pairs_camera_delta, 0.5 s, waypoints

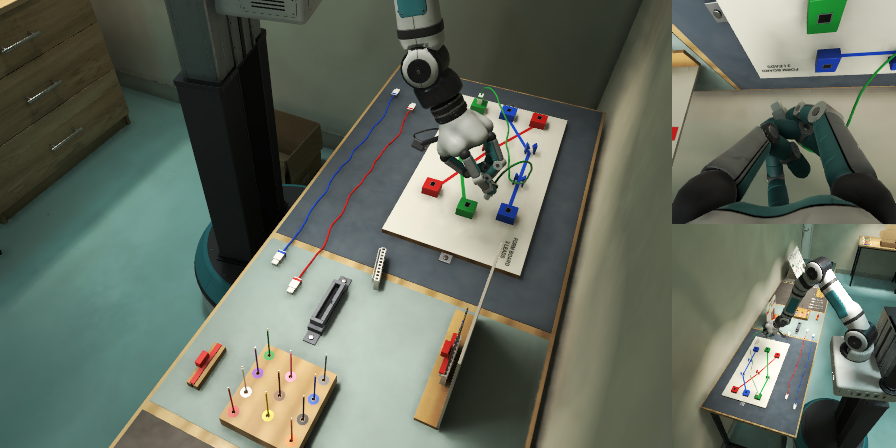R 284 -72 968, 53 79 30, 85 -47 -25, 21, tips 0 29 98, 12 1 144, 6 -12 115, -5 -12 115, -14 -2 145. Base. Camera 1582, -1 -68 -73

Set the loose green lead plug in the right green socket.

position x=-10 y=-23 z=+49 rotation rx=+15.4 ry=+22.7 rz=-0.7 grip=+4 thumb thumb_x=+0 thumb_y=+0 thumb_z=+2 index index_x=-20 index_y=-1 index_z=-13 middle middle_x=-16 middle_y=-3 middle_z=-15 ring ring_x=+15 ring_y=-1 ring_z=-16 little little_x=+20 little_y=+4 little_z=-13
